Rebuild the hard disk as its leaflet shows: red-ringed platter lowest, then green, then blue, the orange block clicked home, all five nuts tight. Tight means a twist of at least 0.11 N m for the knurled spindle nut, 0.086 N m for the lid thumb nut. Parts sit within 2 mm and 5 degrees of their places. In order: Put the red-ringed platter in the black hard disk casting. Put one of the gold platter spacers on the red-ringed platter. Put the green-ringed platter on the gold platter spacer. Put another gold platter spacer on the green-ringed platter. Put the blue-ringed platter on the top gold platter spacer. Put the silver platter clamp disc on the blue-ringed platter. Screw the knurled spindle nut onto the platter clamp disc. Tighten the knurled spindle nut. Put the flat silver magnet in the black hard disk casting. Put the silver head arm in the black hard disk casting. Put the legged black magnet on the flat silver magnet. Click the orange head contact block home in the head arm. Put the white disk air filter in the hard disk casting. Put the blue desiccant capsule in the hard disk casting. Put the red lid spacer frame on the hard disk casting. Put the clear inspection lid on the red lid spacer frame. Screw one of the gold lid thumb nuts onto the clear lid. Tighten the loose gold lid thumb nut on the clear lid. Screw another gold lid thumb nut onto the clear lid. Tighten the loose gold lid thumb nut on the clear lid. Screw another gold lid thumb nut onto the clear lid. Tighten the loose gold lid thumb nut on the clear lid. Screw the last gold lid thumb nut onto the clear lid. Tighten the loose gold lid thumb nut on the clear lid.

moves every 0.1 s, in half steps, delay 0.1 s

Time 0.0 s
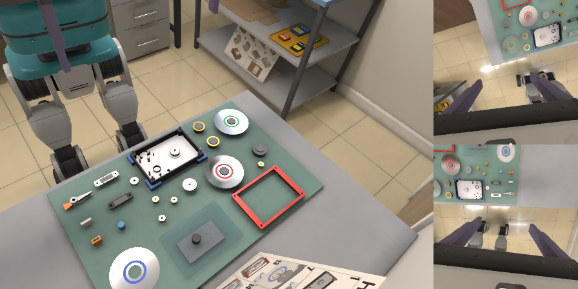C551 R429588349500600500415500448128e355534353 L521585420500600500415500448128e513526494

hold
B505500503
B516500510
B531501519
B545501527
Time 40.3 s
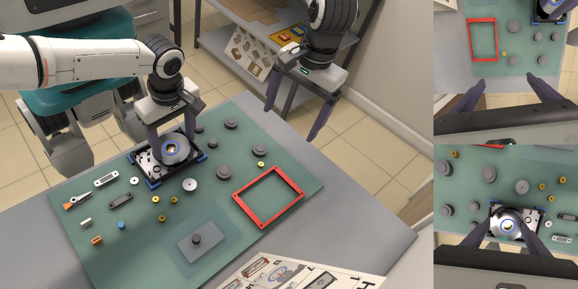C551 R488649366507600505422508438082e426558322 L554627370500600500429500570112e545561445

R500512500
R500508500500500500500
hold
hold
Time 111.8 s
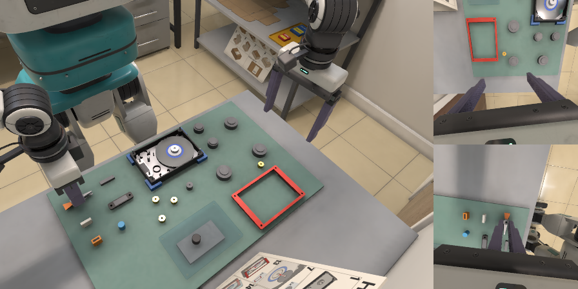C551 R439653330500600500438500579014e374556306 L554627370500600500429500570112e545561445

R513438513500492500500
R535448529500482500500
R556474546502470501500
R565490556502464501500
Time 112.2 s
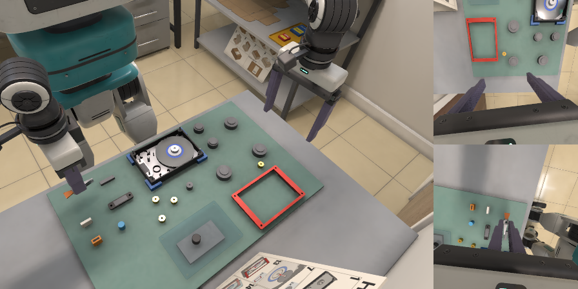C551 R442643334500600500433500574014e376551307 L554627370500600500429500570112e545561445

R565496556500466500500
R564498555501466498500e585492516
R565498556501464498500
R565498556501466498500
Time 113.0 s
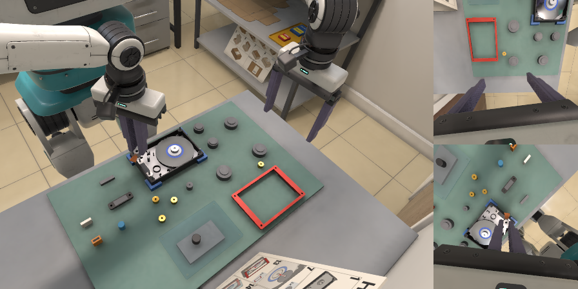C551 R470642357500600500405500531014e413550315 L554627370500600500429500570112e545561445

R510516508500494500500
R504512501
hold
R500502500
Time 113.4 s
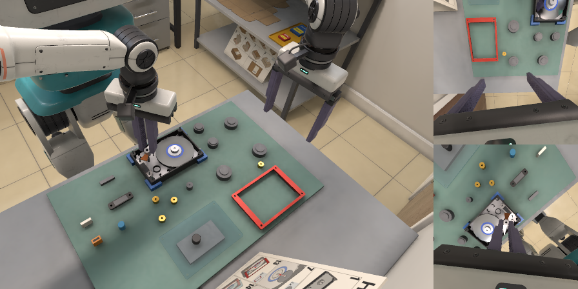C551 R473645360500600500403500524014e418553317 L554627370500600500429500570112e545561445

hold
hold
R498506499
R500510500500502500500
R500514500
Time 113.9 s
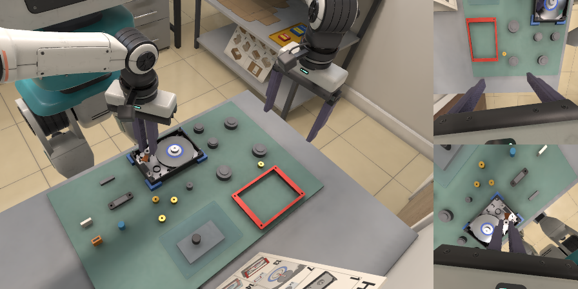C551 R473647360500600500403500525014e418554317 L554627370500600500429500570112e545561445

R500514500
R500516500
R500516500
R500514500
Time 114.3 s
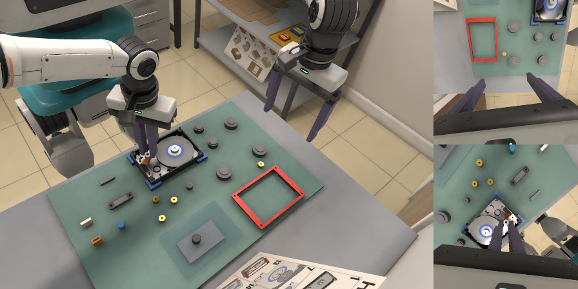C551 R473650360500600500403500525014e418555317 L554627370500600500429500570112e545561445

R500512500
R500510500
R500506500
hold
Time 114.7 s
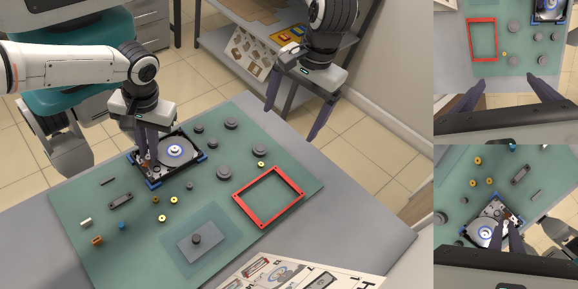C551 R473652360500600500403500525014e419557317 L554627370500600500429500570112e545561445

hold
R500500500500500500510
R500500500500500500505
hold
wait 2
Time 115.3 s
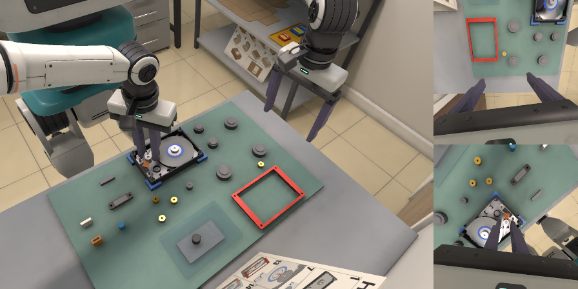C551 R473652360500600500403500525024e419557317 L554627370500600500429500570112e545561445

hold
R500492500
R500474500e492480499
R496460492500494500500e487472500
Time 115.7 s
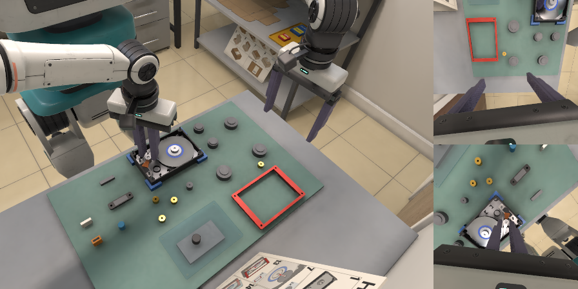C551 R473651360500600500403500525019e419556317 L554627370500600500429500570112e545561445

R491456482500482500500
R486466472500472500540
R482486466500466500540
R481500464500464500540
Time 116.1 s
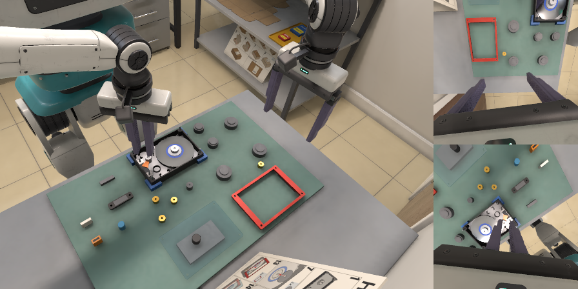C551 R471643356500600500401500510019e414551315 L554627370500600500429500570112e545561445

R479506463500464500540
R479506463500464500529
R481504464499464502500
R481504464499464502500
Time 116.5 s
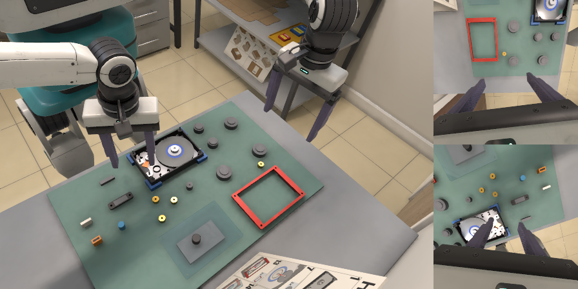C551 R466644347500600500402500479067e404554311 L554627370500600500429500570112e545561445

R481504464500466500500
R481506464500466500500
R481506464500464500500
R482506466500466500500
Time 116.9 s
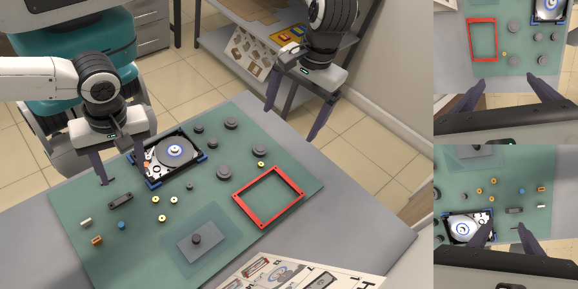C551 R462645340500600500410500457067e398555309 L554627370500600500429500570112e545561445

R484508471500470500500e479502495
R488514479499478502500
R494518487497488501500
R497516495498496499500
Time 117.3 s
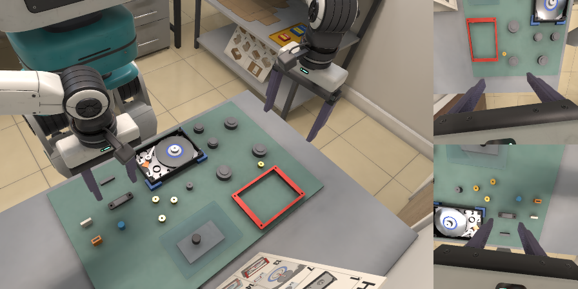C551 R459648334500600500421500439067e393557307 L554627370500600500429500570112e545561445

R499510497
R500504500500500500500
R500502500
hold
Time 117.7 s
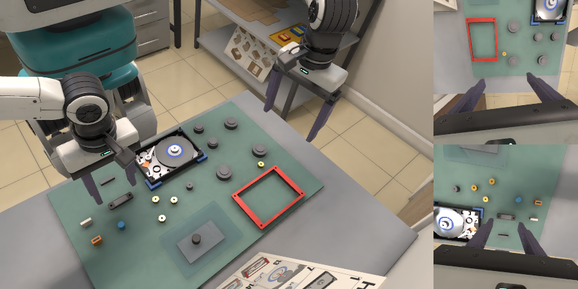C551 R459649334500600500421500439067e393558307 L554627370500600500429500570112e545561445

hold
hold
R501512498
R503524499
R502528501500498500500
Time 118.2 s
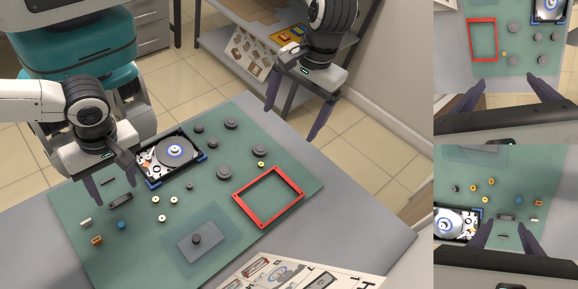C551 R459651333500600500421500439067e393558307 L554627370500600500429500570112e545561445

R500524500
R500516500
R500508500
hold
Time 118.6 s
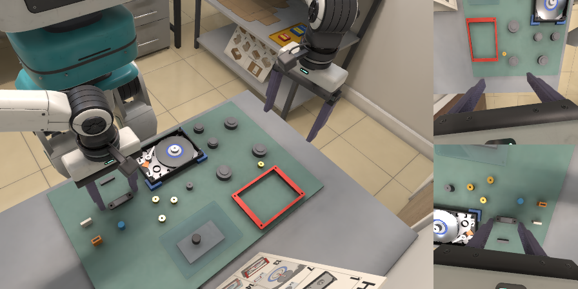C551 R459655333500600500422500438067e395561307 L554627370500600500429500570112e545561445

R500500500
R500500500500500500477
hold
hold
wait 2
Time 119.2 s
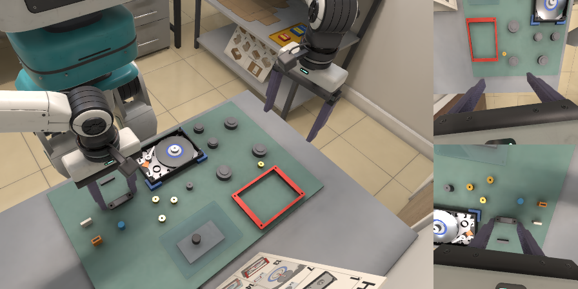C551 R459655333500600500422500438056e395561307 L554627370500600500429500570112e545561445

hold
R500494500
R500474500
R500454500
R500452500
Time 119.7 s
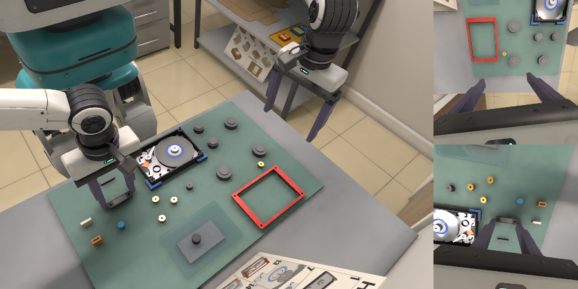C551 R459653333500600500422500438055e394560307 L554627370500600500429500570112e545561445

R500462500
R500474500
R500486500
R500492500
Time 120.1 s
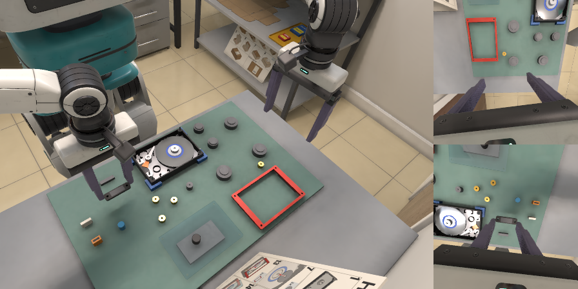C551 R459645333500600500422500438055e392556307 L554627370500600500429500570112e545561445

R501494498500504500500
R500496500500526500500e501490503
R500500500500552500500
R500502500500568500500
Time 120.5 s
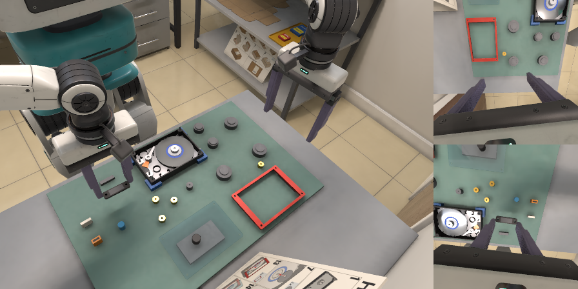C551 R459643333500600500414500450055e392555307 L554627370500600500429500570112e545561445

R500500500500578500500
R500500500500584500500e501490503
R500500500500582500500
R502498501501566498500
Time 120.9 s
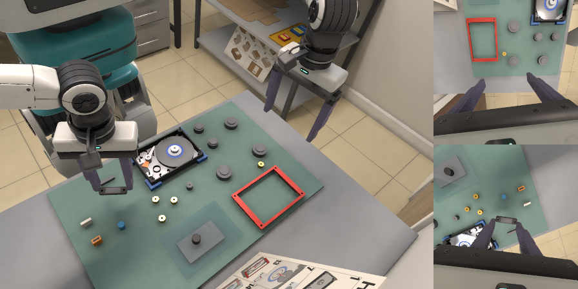C551 R459643333500600500400500499055e393554308 L554627370500600500429500570112e545561445

R501500503500550500500
R505500510500534500500
R514498520500524500500
R524496534500524500500
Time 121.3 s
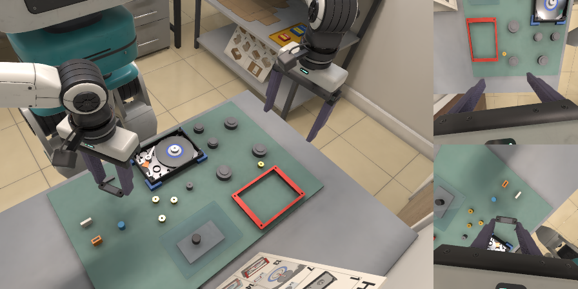C551 R460643334500600500408500539055e394553308 L554627370500600500429500570112e545561445

R530496544500530500500e547486516
R531496546500532500500
R533496547501532498500
R532496549501534498500
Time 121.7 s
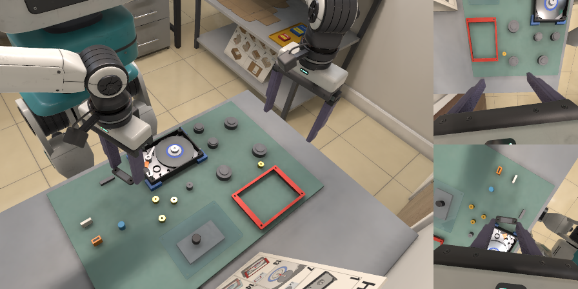C551 R466643343499600500418500558055e403551311 L554627370500600500429500570112e545561445

R531498546500532500500
R525506538500526500500
R520516528501520498500
R512518515501512498500
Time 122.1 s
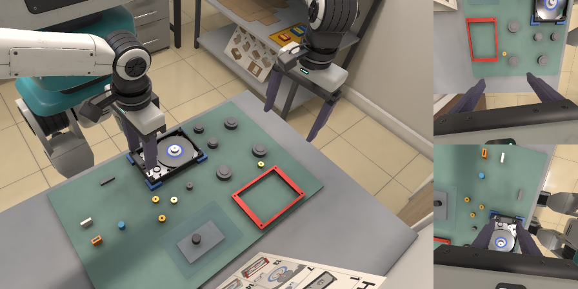C551 R472643353499600500434500575055e413550315 L554627370500600500429500570112e545561445

R504516506
R501510503500502500500
R500506500
hold
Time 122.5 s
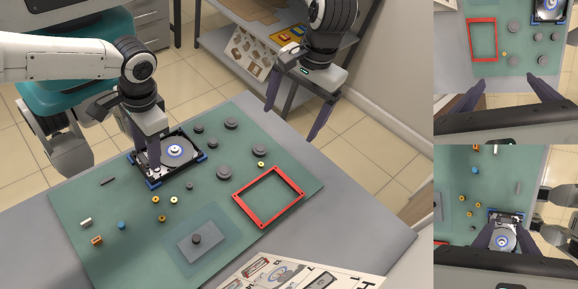C551 R474646355500600500439500579055e415552316 L554627370500600500429500570112e545561445

hold
hold
R500504500
R500510500
R500514500
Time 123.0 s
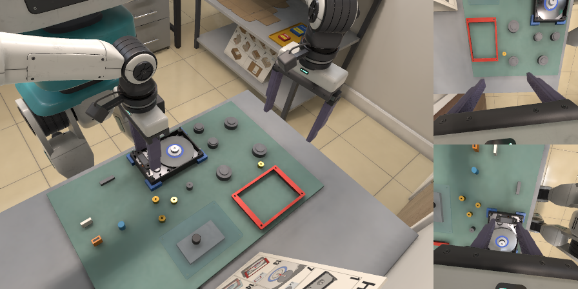C551 R474647355500600500439500579055e415552316 L554627370500600500429500570112e545561445

R500514500
R499516502
R499516502
R500514500
